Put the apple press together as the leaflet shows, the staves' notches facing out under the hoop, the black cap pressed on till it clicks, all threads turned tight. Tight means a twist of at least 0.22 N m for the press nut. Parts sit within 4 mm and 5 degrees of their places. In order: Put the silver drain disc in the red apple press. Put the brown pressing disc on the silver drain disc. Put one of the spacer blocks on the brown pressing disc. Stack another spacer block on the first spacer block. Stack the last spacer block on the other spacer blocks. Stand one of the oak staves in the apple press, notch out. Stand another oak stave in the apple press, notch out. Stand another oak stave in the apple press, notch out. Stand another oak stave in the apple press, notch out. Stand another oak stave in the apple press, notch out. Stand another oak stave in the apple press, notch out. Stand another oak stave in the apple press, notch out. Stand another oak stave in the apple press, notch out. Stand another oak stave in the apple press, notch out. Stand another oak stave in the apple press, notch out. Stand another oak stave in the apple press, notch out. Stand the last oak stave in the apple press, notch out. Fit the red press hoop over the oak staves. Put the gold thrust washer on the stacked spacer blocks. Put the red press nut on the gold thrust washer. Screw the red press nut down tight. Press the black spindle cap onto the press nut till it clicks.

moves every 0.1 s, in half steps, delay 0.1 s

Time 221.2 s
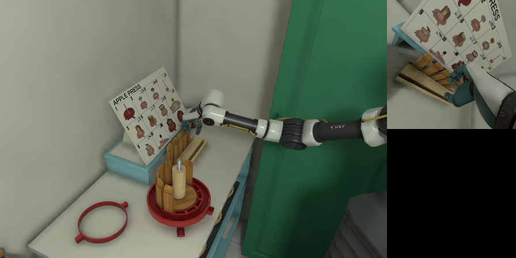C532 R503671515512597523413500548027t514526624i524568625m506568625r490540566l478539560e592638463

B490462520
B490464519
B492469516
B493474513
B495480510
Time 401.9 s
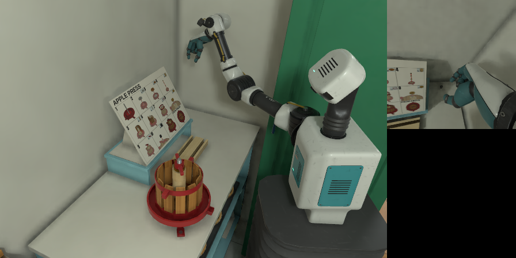C532 R504620594476595480439501579023t515521625i516573625m506543575r490540566l478539560e560631534

R507550493e486544499
R507552493e486544499
R505550493e484544499
R505550493e482544498
R505548493e482544498
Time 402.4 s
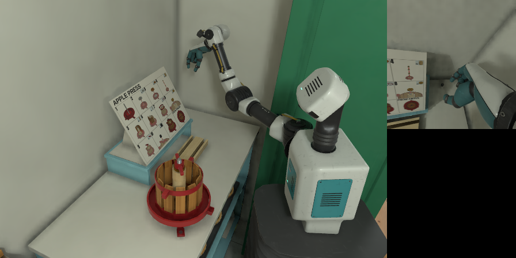C532 R504632594476595480439501579023t515521625i516573625m506543575r490540566l478539560e559645535

R507550493e484548499
R507552493e485550501
R505552493e484550501
R505550493e484548501
R507548493e484548501
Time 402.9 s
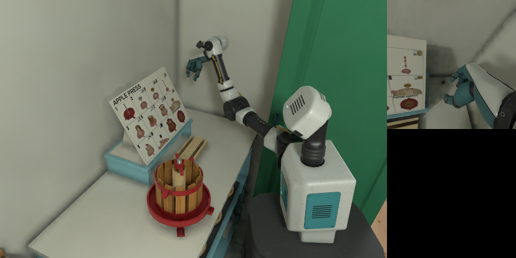C532 R504644594476595480439501579023t515521625i516573625m506543575r490540566l478539560e558659537

R509542494e480544498
R507534493e471536494
R507526493e471524492
Re479516494
R507506493500500502500
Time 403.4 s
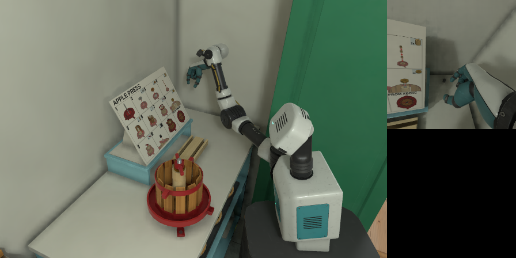C532 R505652594476595480439501579023t515521625i516573625m506543575r490540566l478539560e555667538

hold
hold
hold
hold
hold
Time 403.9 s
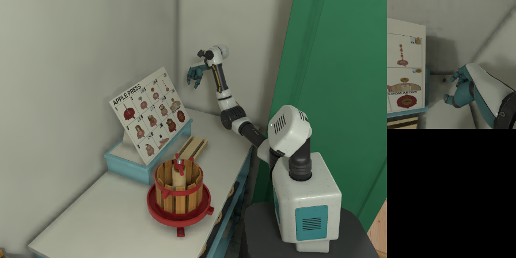C532 R505652594475595480439501579023t515521625i516573625m506543575r490540566l478539560e556667538

R498522502500504502500
R487540512497508505500
R477564526494512509500
R469580533494514511500
R466596538493518513500
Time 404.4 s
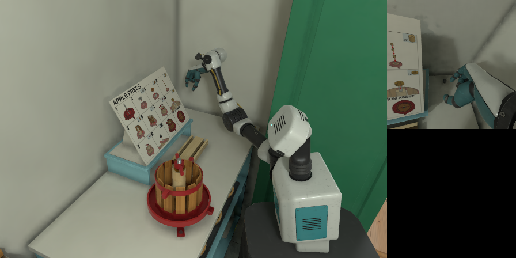C532 R501660598470593479443501582023t515521625i516573625m506543575r490540566l478539560e562674541

R466602540493520515500
R466606540493520517500
R466608538495522517500
R468608537495524517500
R470608537494524519500
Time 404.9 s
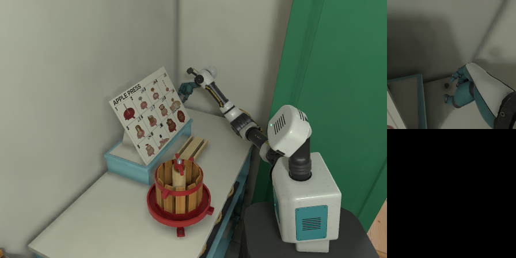C532 R489684609456587479457501590023t515521625i516573625m506543575r490540566l478539560e571683543

R473598531494522519500
R478586526496520518500
R486566518497516514500
R494546509500512508500
R502524500501508504500
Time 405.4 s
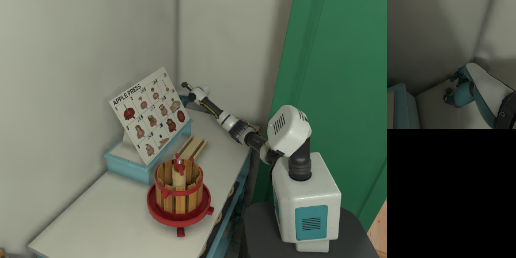C532 R481704618442580482471501596023t515521625i516573625m506543575r490540566l478539560e566690540

R509508494502504502500
hold
hold
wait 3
R514498493
R516498493
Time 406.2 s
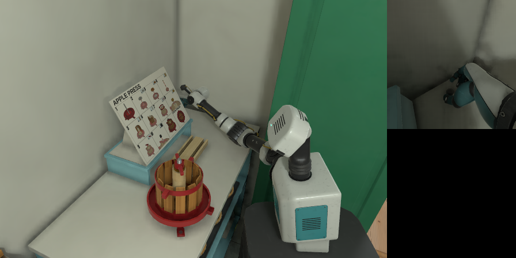C532 R480706619441579484473500596023t515521625i516573625m506543575r490540566l478539560e566690539

hold
hold
hold
R514518491500502502500
R516536491501502504500
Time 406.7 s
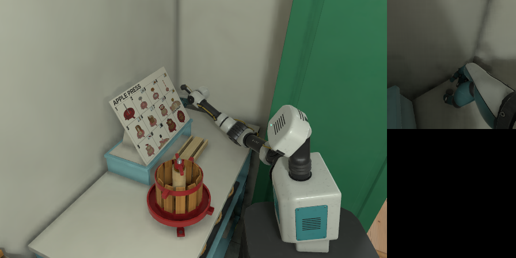C532 R480707619441579483473500596023t515521625i516573625m506543575r490540566l478539560e566690539

R516544491
R516536493
R514520491
hold
hold
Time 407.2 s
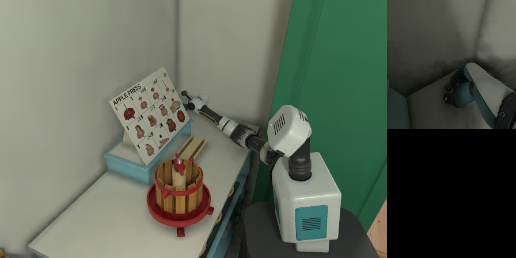C532 R480715619440578484474500596023t515521625i516573625m506543575r490540566l478539560e570693540

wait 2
R514500493t500506500i499496500
R514502493
Rt500506500
Rt500505500i500496500
Rt500505500i500496500
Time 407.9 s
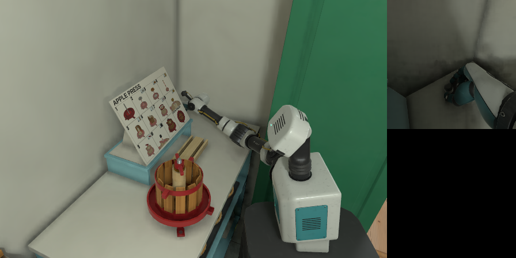C532 R480715619440578484474500596015t515527625i515570625m506543575r490540566l478539560e569693540

Rt500504500i500496500
Rt500504500i500496500
Rt500502500i500495500
Rt500507498i501494499m500500499r500500499l501500499
Rt501512496i502489497m500500497r500500497l501500497
hold
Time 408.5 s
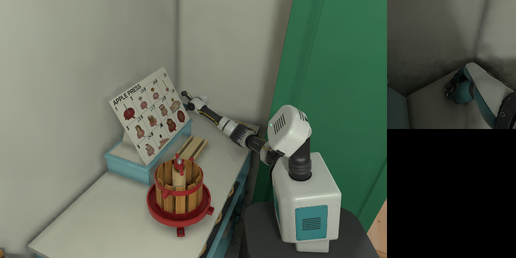C532 R480715619440578484474500596009t515531625i515566626m506543574r490540566l479539560e569693540

Rt501513496i502487496m500500497r500500497l501500497
Rm500500497r500500497l501500497
Rm500500497r500500497
Rm500500497r500500497l500500498
Rm500500497r500500497l500500498
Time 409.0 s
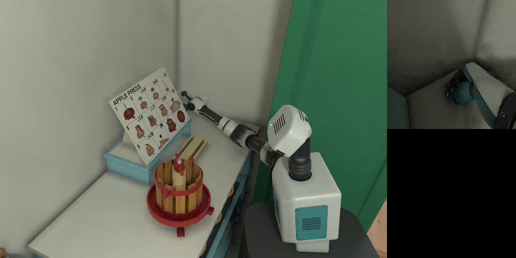C532 R480715619440578484474500596007t515532624i516565625m506544568r490540560l479539554e569693540

hold
Rm500500497r500501497l500501498
hold
Rm500500497
hold
Rm500501498r499501499l500501499
Rl501499503
Rl501499503
hold
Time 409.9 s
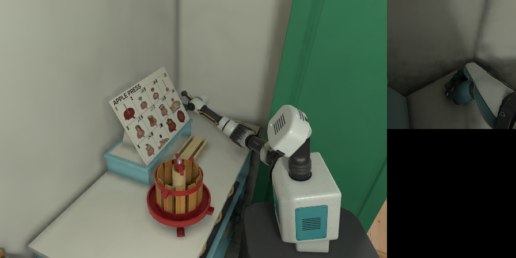C532 R480715619440578484474500596008t515532624i516565625m506545563r490541557l479540554e569693540

Rl502498502
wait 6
R514476491
R516454489500500500500
R522428484500498498500
R529418477501492496500
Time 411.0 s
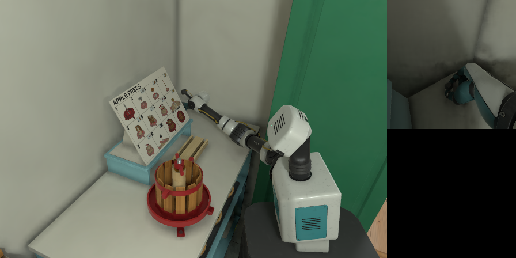C532 R480711619440579483473500596008t515532624i516565625m506545563r490541557l480538555e569692540

R534400470499486496500
R540388463499482494500
R542380455499480494500
R542382451499478494500
R540384445499476494500
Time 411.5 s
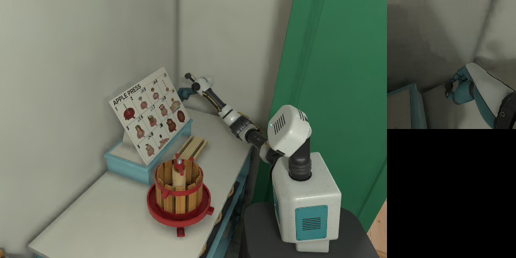C532 R487683612448582476460502592008t515532624i516565625m506545563r490541557l480538555e567680542

R534388433499472496500
R528398420500468500500
R524406409502464502500
R520416400505462507500
R514424389504460509500
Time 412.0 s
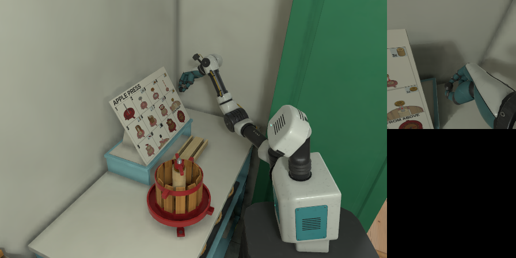C532 R494656595458583464438502578008t515532624i516565625m506545563r490541557l480538555e560670540

R509440383504458511500
R506448379504456513500
R504454374503456515500
R503458374501458515500
R501466370502458513500
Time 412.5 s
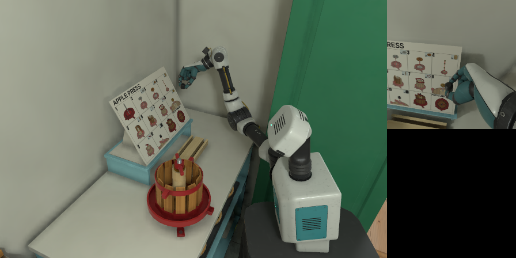C532 R495641566465582454414492551008t515532624i516565625m506545563r490541557l480538555e567671543

R502476368500458508500
R504488364497460505500
R506498365496462501500
R508510367495464497500
R506520365493466495500
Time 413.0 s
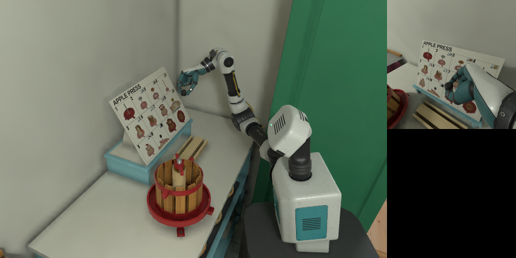C532 R497637538477581446404488523008t515532624i516565625m506545563r490541557l480538555e569672543

R508530365493470493500
R509534371494472491500
R510534378494474489500
R508532389494476489500
R507526414494482491500
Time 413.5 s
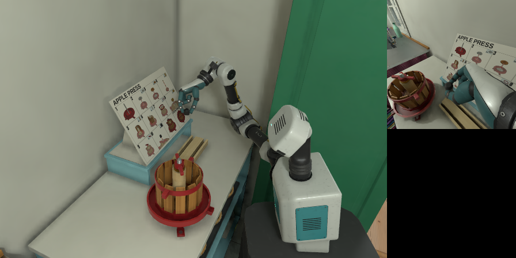C532 R500644504499580439400496496008t515532624i516565625m506545563r490541557l480538555e565677542

R506518438495488495500
R504508468496494497500
hold
hold
hold
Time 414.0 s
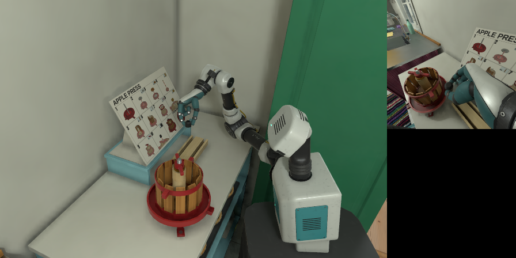C532 R501647493507578438401499488008t515532624i516565625m506545563r490541557l480538555e562680540

B502504500
B506514498
B512529496
B518542494
B523550494
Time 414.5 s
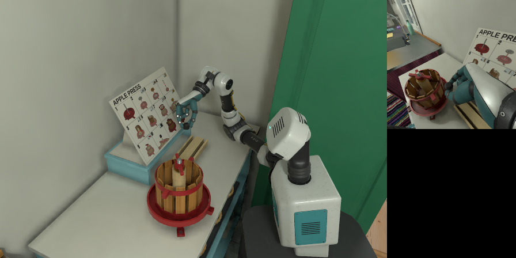C532 R497647485506578437401499489008t515532624i516565625m506545563r490541557l480538555e557680530

B524551493
B521547494
R509500508 B516538495
B510524497
hold
